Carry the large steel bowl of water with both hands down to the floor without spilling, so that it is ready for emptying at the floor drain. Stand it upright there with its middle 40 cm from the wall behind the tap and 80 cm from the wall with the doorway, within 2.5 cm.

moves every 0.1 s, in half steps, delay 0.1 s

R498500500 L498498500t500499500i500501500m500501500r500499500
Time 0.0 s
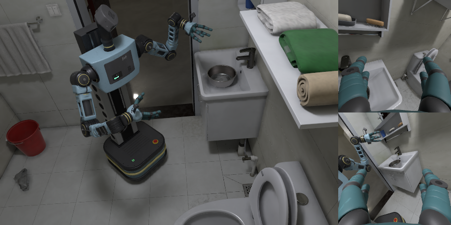C543 R453716500568514572562541433112t519434631i519566631m481566631r481434631e364750499 L536684612581529449452482414112t519566631i519434631m481434631r481566631e475738665

L504508502t500488500i500512500m500512500r500488500
L513524506498498504500
L529548512497496508500t500489500i500511500m500511500r500489500
R498498502 L544570517495492511500t500489500i500511500m500511500r500489500
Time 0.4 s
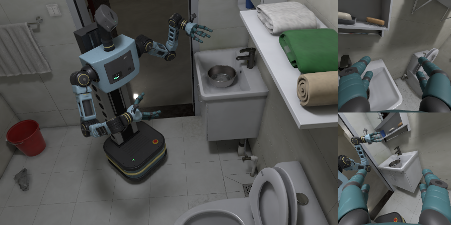C543 R453716500568514572562541433112t519434631i519566631m481566631r481434631e364750499 L538686613581530449453481414095t519555631i519444631m481444631r481556631e474739664

L557590527494490513500t500489500i500511500m500511500r500489500
L564608534492490515500t500489500i500511500m500511500r500489500
L567618542492488517500t500491500i500511500m500511500r500489500e445540485
L565624548492488519500t500497500i500505500m500505500r500495500e449532488
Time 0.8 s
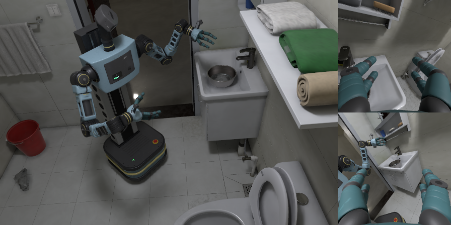C543 R453716500568514572562541433112t519434631i519566631m481566631r481434631e364750499 L549703618580535452459473413068t519542631i519457631m481457631r481543631e465747661

L560624556491486521500t500488498i500518498m500518498r500482498
L555624561491486521500t500497500i500505500m500505500r500495500
L550624569491486523500t500488498i500517497m500517497r500483497
L543622576491486523500t500504500i500495500m500495500r500505500
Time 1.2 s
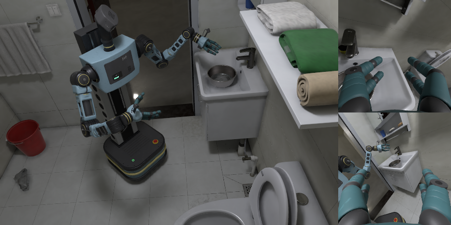C543 R453716500568514572562541433112t519434631i519566631m481566631r481434631e364750499 L558723627579542455469464412050t519534631i519468631m481468631r481532631e458751659

L536620583491486523500t500504500
L527618590491484521500
L521614595491484521500
L512610600491484521500e487498508
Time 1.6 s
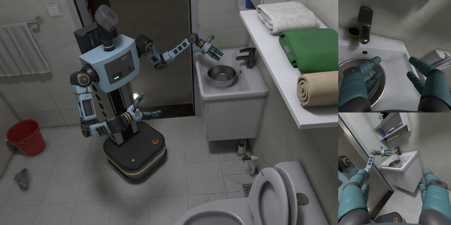C543 R453716500568514572562541433112t519434631i519566631m481566631r481434631e364750499 L564741639577548458479457412058t519537631i519463631m481463631r481537631e456753658

L505606605491486523500
L499602611491486523500
L490594614491486521500
L484588611492486519500
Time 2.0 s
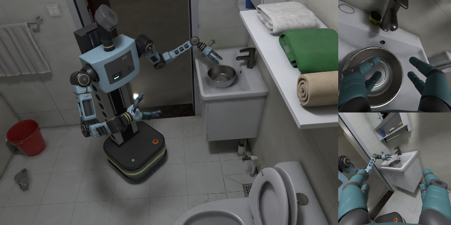C543 R453716500568514572562541433112t519434631i519566631m481566631r481434631e364750499 L565758656573556461491451414059t519538631i519462631m481462631r481538631e454752659

L481576603492488517500
L479564592494488515500
L481548574496492514500
L483536558497494510500
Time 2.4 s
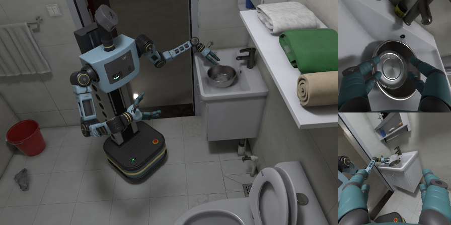C543 R453716500568514572562541433112t519434631i519566631m481566631r481434631e364750499 L562772674570561463503446416059t519538631i519462631m481462631r481538631e455750662

L487522539499496506500
hold
hold
L498498504
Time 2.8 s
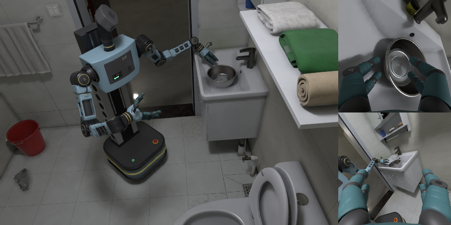C543 R453716500568514572562541433112t519434631i519566631m481566631r481434631e364750499 L560775679569563464506446416059t519538631i519462631m481462631r481538631e455749664

hold
hold
L502508498t500495500i500505500m500505500r500495500
L504520497
L509536493500498500500t500495500i500505500m500505500r500495500
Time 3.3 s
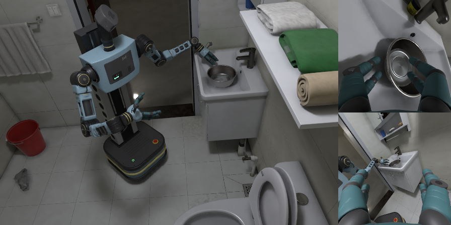C543 R453716500568514572562541433112t519434631i519566631m481566631r481434631e364750499 L561776679569563464506446416055t519536631i519464631m481464631r481536631e455749664

L513550492t500495500i500505500m500505500r500495500
L515556490t500495500i500505500m500505500r500495500
L517556490t500495500i500505500m500505500r500495500
L515550490t500495500i500505500m500505500r500495500
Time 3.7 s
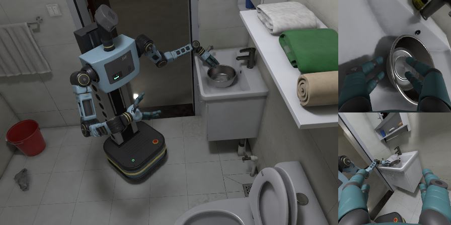C543 R453716500568514572562541433112t519434631i519566631m481566631r481434631e364750499 L564785678569563464506446416042t519529631i519470631m481470631r481530631e458750661

L513542492t500496500i500505500m500505500r500495500
L509532493t500496500i500505500m500505500r500495500
L507522495t500496500i500505500m500505500r500495500
L502512496t500496500i500505500m500505500r500495500
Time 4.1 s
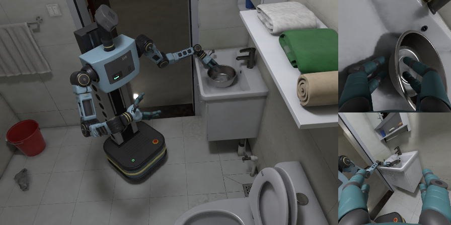C543 R453716500568514572562541433112t519434631i519566631m481566631r481434631e364750499 L566791676569563464506446416032t519524631i519476631m481476631r481524631e461750659

Lt500496500i500505500m500505500r500495500
Lt500496500i500505500m500505500r500495500
Lt500496500i500505500m500505500r500495500
Lt500496500i500505500m500505500r500495500
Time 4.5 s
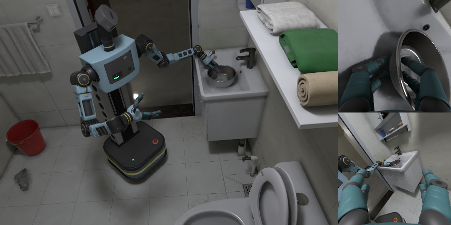C543 R453716500568514572562541433112t519434631i519566631m481566631r481434631e364750499 L566792676569563465507446416021t519519631i519481631m481482631r481519631e461750659

Lt500496500i500505500m500505500r500495500
Lt500496500i500505500m500505500r500495500
Lt500496500i500505500m500505500r500495500
Lt500496500i500505500m500505500r500495500
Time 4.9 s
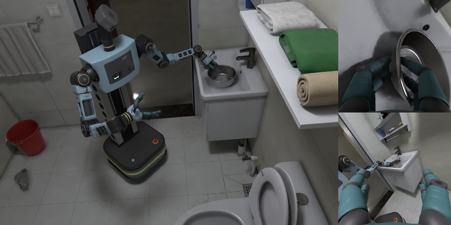C543 R453716500568514572562541433112t519434631i519566631m481566631r481434631e364750499 L566792676569563465507446416011t519514631i519487631m481486631r481513631e461750659

Lt500496500i500505500m500499500r500501500
Lt500496500i500505500m500499500
L498498500t500501500i500505500
Li500505500
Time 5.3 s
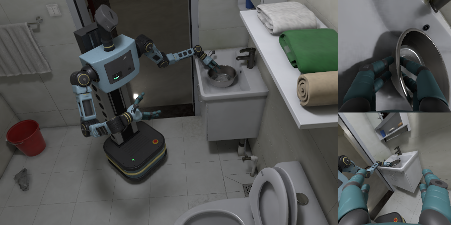C543 R453716500568514572562541433112t519434631i519566631m481566631r481434631e364750499 L566792676569563465507446416003t519511631i519492631m481486632r481514631e461750659

Lt500495498i500506497m500509497r500492497
Lt500486494i500517490m500521490r500480491
Lt500481491i500523484m500527485r500474486
L498496500t500484492i500520487m500523487r500483491
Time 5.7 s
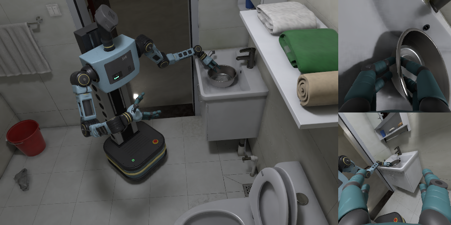C543 R453716500568514572562541433112t519434631i519566631m481566631r481434631e364750499 L566792676569563465507446416000t518510630i519496629m481489630r481507628e461750659

L496496500498500500500i500519488m500522488r500486493
hold
Li500519489
Lt500483492i500520488m500523488r500485493
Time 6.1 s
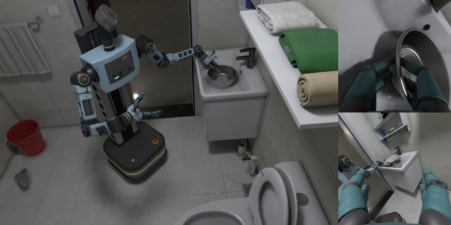C543 R453716500568514572562541433112t519434631i519566631m481566631r481434631e364750499 L566792676569564465507446416000t518510630i519496629m481490630r481507628e461750659

Lt500481490i500523485m500526485r500482490
Lt500479488i500526482m500529482r500479488
Rt500512500i500488500m500488500r500512500 L497496496500500498500t500478488i500527481m500531481r500478487
L497498490
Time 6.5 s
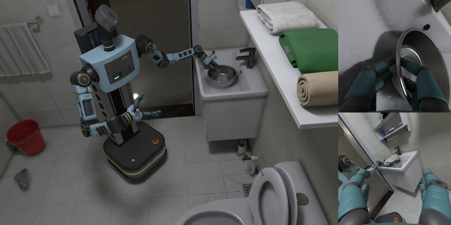C543 R453716500568514572562541433111t519437632i519564632m481564632r481436632e364750499 L566792676569564465507446416000t518510630i519496629m481490630r481506628e461750659

Rt500511500i500489500m500489500r500511500 L496498479502498500500
Rt500510499i500490499m500490499r500510499 L496498467506496501500
Rt500511500i500490500m500490500r500510500 L495498459506496503500
Rt500511500i500489500m500489500r500511500 L495498455
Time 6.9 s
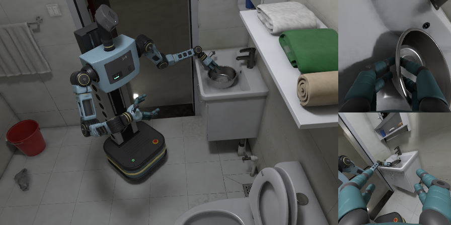C543 R453716500568514572562541433085t519450631i519551631m481551631r481449631e364750499 L566792673569565468509448415000t518509630i519496629m481490630r481506628e459751658

Rt500505500i500489500m500489500r500511500 L496498451
Rt500504500i500496500m500496500r500504500 L496498451500498500500t501483491i500520488m500523487r500486493
Rt500505500i500496500m500496500r500504500 L496498451500496500500t501484492i500518489m500521489r500487494
Rt500502500i500497500m500497500r500503500 L496498453500494502500t501483491i500520488m500522487r500486493
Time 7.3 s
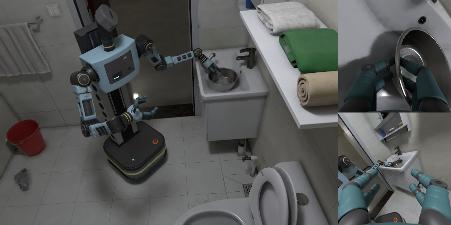C543 R453716500568514572562541433067t519458631i519541631m481541631r481459631e364750499 L565792666568567470511450414000t518510630i519496629m481491630r481507629e456754656

R500500502498500498500t500508500i500486499m500486499r500514499 L498498453t500481490i500523485m500525485r500482490
R507502507494498497500t500503500i500496500m500496500r500504500 L500498454496496501500t500479488i500526482m500527483r500478487
R516504514489496495500t500510499i500487498m500487498r500513498 L500496454494498501500t500481490i500524485m500523487r500481490
R527508523481492492500t500498500i500505500m500505500r500495500 L502494454492498503500t500485493i500519489m500518491r500486493
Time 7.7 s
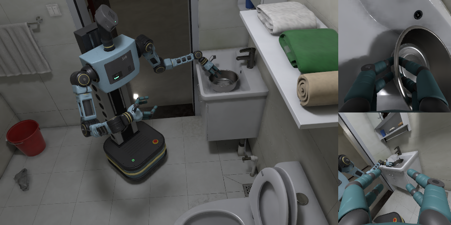C543 R454717501568515572563539433051t519465631i519533631m481533631r481467631e365750499 L565792657568567471515449415000t519509630i519496629m481493629r481507629e454756652

R537510531475490489500i500505500m500505500r500495500 L502490454492500503500t500484491i500521487m500519489r500484491
R546514538469488486500 L502488454t500482490i500524484m500522487r500480489
R551514543465486486500 L501482456496504501500t500480488i500527481m500525484r500477486
R553514545462486483500t500499500 L503476460t500479488i500529480m500526484r500476485
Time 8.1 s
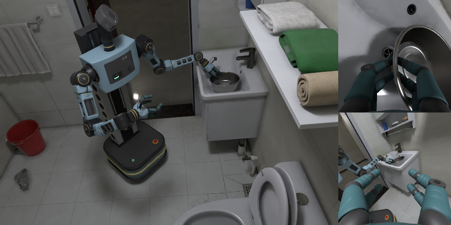C543 R462719507564522574570524432058t519463631i519537631m481537631r481463631e371749498 L566791650567568469516447417000t519508629i519495630m481493629r481507629e454757649

R553514545460486483500 L503472460498506502500
R553514545460486483500 L503470460500508502500i500527481m500525484e508496503
R553516545462486483500 L503470460
R551516545462484483500 L503470462500508500500
